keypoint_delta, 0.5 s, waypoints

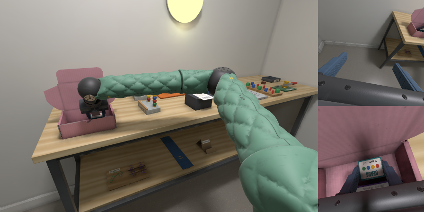R -300 353 656, -22 82 53, 92 0 39, 54. L -644 153 -30, -20 58 79, 97 0 24, 110. Base. Head -33 24. Camera 387, 0 42 91, 100 -1 0

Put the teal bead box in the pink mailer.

R501511501489499494508500504 L500500500 B500501500
